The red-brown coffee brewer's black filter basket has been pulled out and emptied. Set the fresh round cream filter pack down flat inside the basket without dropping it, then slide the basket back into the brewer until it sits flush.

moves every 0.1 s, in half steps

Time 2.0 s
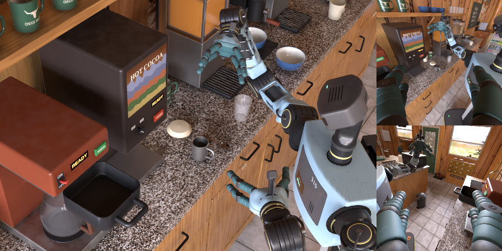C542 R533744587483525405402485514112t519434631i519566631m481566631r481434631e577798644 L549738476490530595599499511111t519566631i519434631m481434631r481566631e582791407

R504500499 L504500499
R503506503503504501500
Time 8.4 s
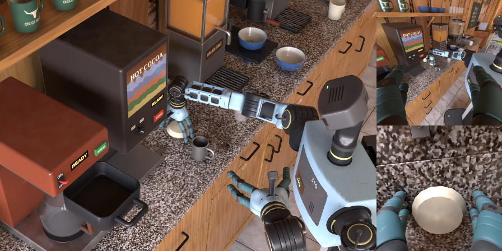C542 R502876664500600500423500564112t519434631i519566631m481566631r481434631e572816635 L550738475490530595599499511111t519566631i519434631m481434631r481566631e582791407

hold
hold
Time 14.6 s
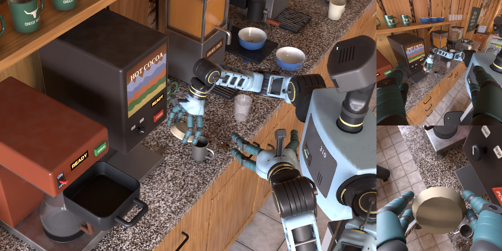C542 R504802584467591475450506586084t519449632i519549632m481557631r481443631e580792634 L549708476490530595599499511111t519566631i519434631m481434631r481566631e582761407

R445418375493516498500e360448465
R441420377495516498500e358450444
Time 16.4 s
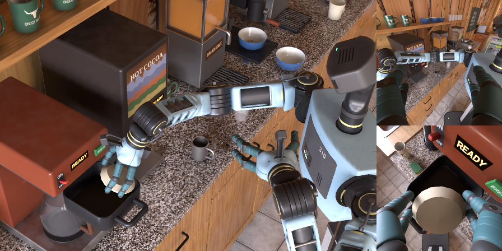C542 R458777511453588491482500598084t519449632i519549632m481557631r481443631e530757571 L549708475490530595599499511111t519566631i519434631m481434631r481566631e582761407

hold
hold
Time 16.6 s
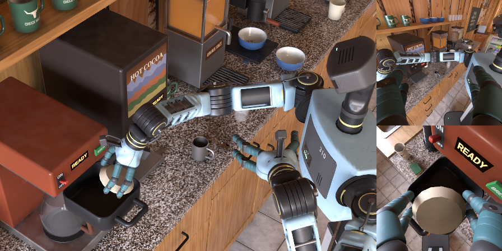C542 R457777511453588491482500598084t519449632i519549632m481557631r481443631e530756570 L549708475490530595599499511111t519566631i519434631m481434631r481566631e582761407

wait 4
R504496505
R505496507
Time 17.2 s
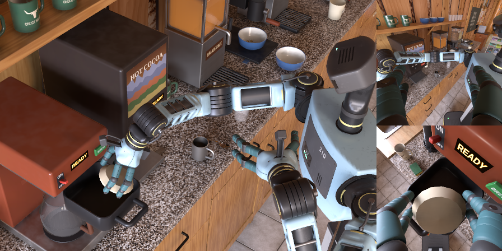C542 R457777511452588491482500598084t519449632i519549632m481557631r481443631e530756570 L549708475490530595599499511111t519566631i519434631m481434631r481566631e582761407

hold
hold
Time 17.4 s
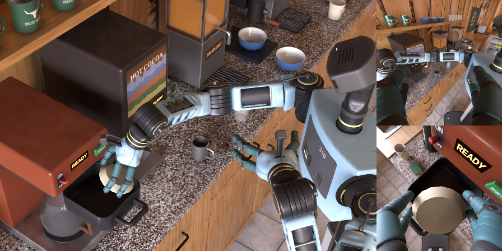C542 R457776511452588491482500598084t519449632i519549632m481557631r481443631e530756571 L549708475490530595599499511111t519566631i519434631m481434631r481566631e582761407

hold
hold
R497508508
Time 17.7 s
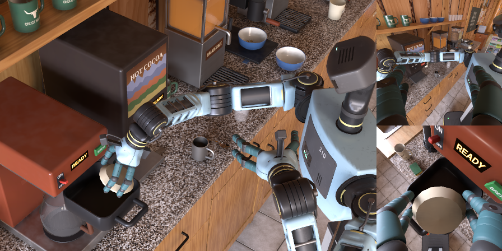C542 R457776511452588491482500598084t519449632i519549632m481557631r481443631e530756571 L549708475490530595599499511111t519566631i519434631m481434631r481566631e582761407

R487518511
R477532518501500497500
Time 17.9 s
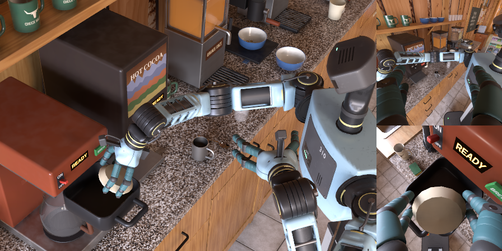C542 R456778512452588491482500598084t519449632i519549632m481557631r481443631e530757571 L549708475490530595599499511111t519566631i519434631m481434631r481566631e582761407

R469544521
R469556514500500496500
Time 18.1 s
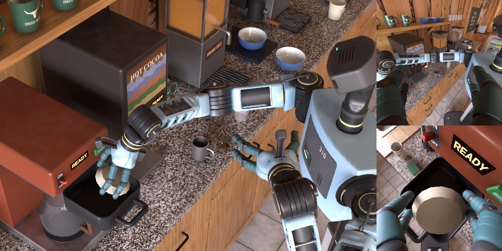C542 R454781513453588492482500598084t519449632i519549632m481557631r481443631e530757571 L549708475490530595599499511111t519566631i519434631m481434631r481566631e582761407

R471564507500500496500
R474566506500500494500
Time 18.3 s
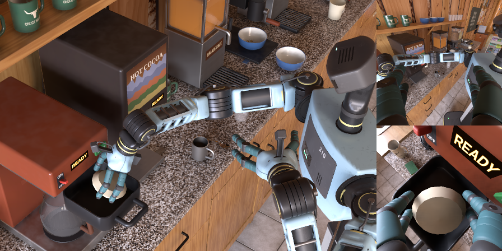C542 R451787513455589492482500598084t519449632i519549632m481557631r481443631e530758569 L549708475490530595599499511111t519566631i519434631m481434631r481566631e582761407

R478564509
R483554511501500497500
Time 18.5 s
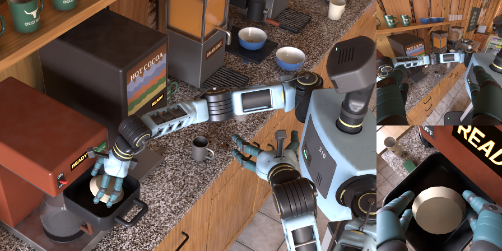C542 R449792514456590492482500598084t519449632i519549632m481557631r481443631e530759567 L549708475490530595599499511111t519566631i519434631m481434631r481566631e582761407

R487544511
R490532508
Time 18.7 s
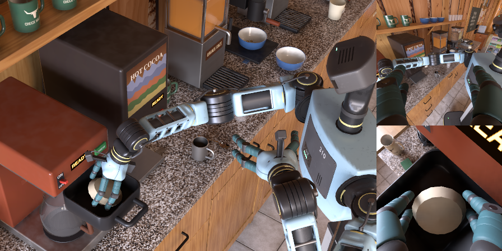C542 R448795514457590492482500598084t519449632i519549632m481557631r481443631e531759566 L549708475490530595599499511111t519566631i519434631m481434631r481566631e582761407

R491524505500500500500
R494520502
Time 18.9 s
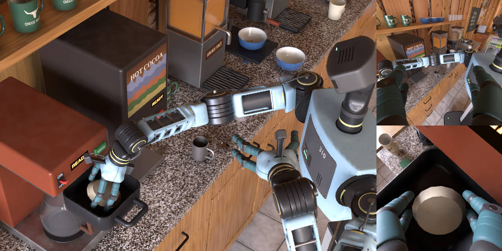C542 R447797514457590492482499598084t519449632i519549632m481557631r481443631e531760565 L549708475490530595599499511111t519566631i519434631m481434631r481566631e582761407

R496516501
R496516501
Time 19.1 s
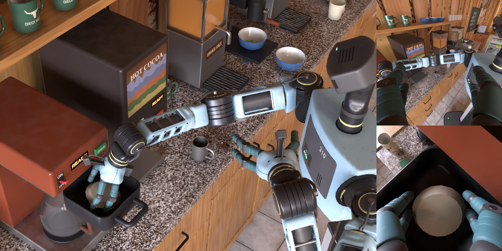C542 R446799514457590492482500598084t519449632i519549632m481557631r481443631e531760564 L549708475490530595599499511111t519566631i519434631m481434631r481566631e582761407

R497516503
hold
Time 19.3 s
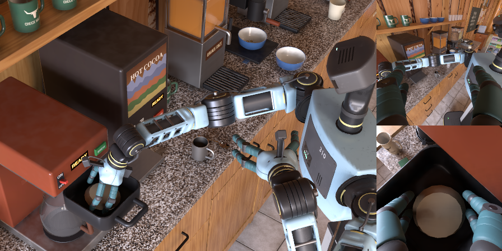C542 R446800514457590492482500598084t519449632i519549632m481557631r481443631e531760563 L549708475490530595599499511111t519566631i519434631m481434631r481566631e582761407

hold
hold
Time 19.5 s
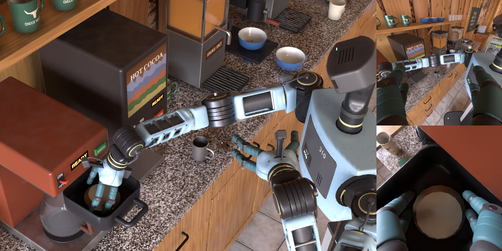C542 R445800514457590492482500598084t519449632i519549632m481557631r481443631e532760563 L549708475490530595599499511111t519566631i519434631m481434631r481566631e582761407

hold
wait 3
R506500504
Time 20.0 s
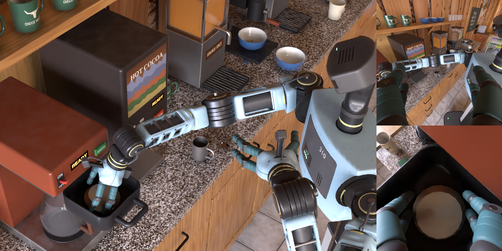C542 R445800514457590492482500598084t519449632i519549632m481557631r481443631e532760563 L549708475490530595599499511111t519566631i519434631m481434631r481566631e582761407

hold
hold
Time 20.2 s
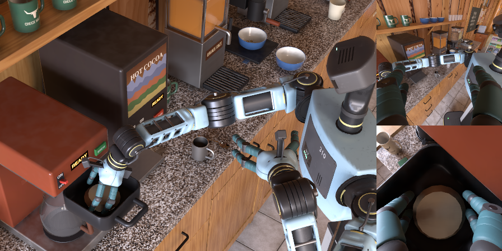C542 R445801514457590492482500598084t519449632i519549632m481557631r481443631e532760563 L549708475490530595599499511111t519566631i519434631m481434631r481566631e582761407

hold
R504498505
hold
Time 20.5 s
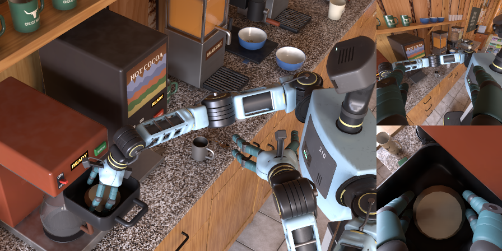C542 R445801514457590492482500598084t519449632i519549632m481557631r481443631e532760563 L549708475490530595599499511111t519566631i519434631m481434631r481566631e582761407

hold
Ri500501500m500493501r500508501
Rt500496500i500505500m500497501r500503501
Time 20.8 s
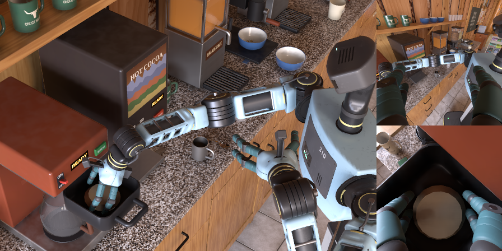C542 R445801514457590492482500598084t519449632i519549632m481557631r481443631e531760563 L549708475490530595599499511111t519566631i519434631m481434631r481566631e582761407

Rt500493499i500510499m500502500r500499500
Rt500492499i500510499m500503500r500497500
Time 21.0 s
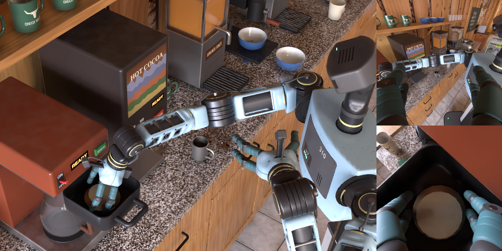C542 R445801514457590492482500598091t519445632i519552632m481558631r481442631e531760563 L549708475490530595599499511111t519566631i519434631m481434631r481566631e582761407

Ri500508499m500503500
hold
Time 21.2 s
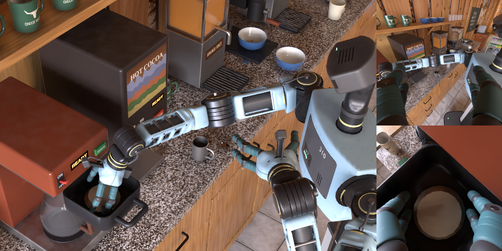C542 R445800514457590492482500598101t519441631i519558631m481559631r481440631e531760563 L549708475490530595599499511111t519566631i519434631m481434631r481566631e582761407

Rm500501500
hold
R506498504
R506494504500502500500
